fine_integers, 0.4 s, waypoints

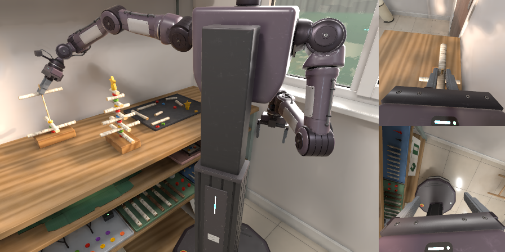R 307 -105 23, 0 0 -100, 0 -100 0, 110. L -112 876 256, -62 24 -75, 36 93 0, 19. Base. Camera -751 -184 611, 80 39 -47, 43 -90 -1
30723,-10495,2271,31397,-1,-33,11000,-11199,87560,25575,-4482,-23787,-1712,1916,0,0,0

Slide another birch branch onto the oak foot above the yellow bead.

30732,-10536,2263,31407,-2,-17,11000,-11185,87524,16487,-4484,-23775,-1737,38,6,-5,-3
